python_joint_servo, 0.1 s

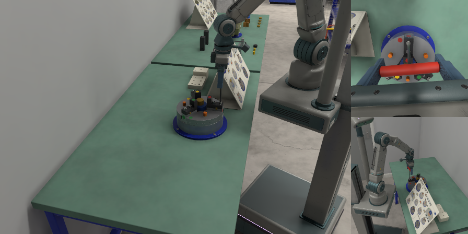R joints -72 14 -16 118 5 47 -157, 284 355 1079, 2 1 -100, -50 86 0, 95. Torso joints 596. Base. Camera -357 1366 1679, 56 -62 -55, -76 -65 -4
arm.servo_j([-1.257, 0.249, -0.278, 2.054, 0.082, 0.829, -2.736])
arm.gripper.move(0.095)
torso.move(0.596)
base.move(0.000, 0.000, 0.000)

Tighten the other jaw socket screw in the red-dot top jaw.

arm.servo_j([-1.282, 0.254, -0.308, 2.050, 0.089, 0.837, -2.517])
arm.gripper.move(0.085)
